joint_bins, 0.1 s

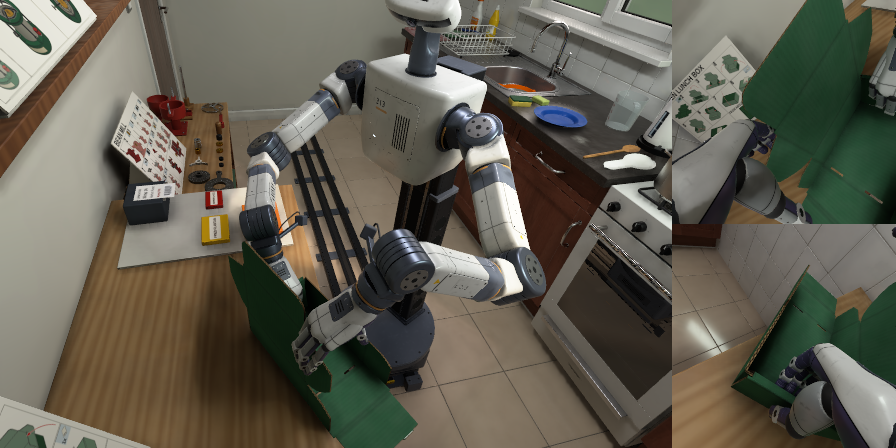R joints 64 3 -70 65 74 -70 -34, 555 112 892, 0 -15 -99, 3 99 -15, 19, tips 14 28 124, 21 61 125, 4 63 124, -12 61 121, -27 61 109. L joints 54 48 -26 87 65 -89 -8, 616 353 1059, -8 4 -100, -89 44 9, 91, tips 15 6 125, 21 -100 125, 4 -100 125, -12 -101 122, -28 -99 105. Torso joints 732. Base. Camera 886 635 1654, -52 -57 -64, -77 64 5

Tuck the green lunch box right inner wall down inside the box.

129 128 127 130 126 127 132 10 128 128 128 128 128 128 128 128 128 128 128 128 128 128 128 128 128 128 128 128 128 128 241 128 128 128 128 128 128 128 128 128 128 128 128 128 128 128 128 128 128 128
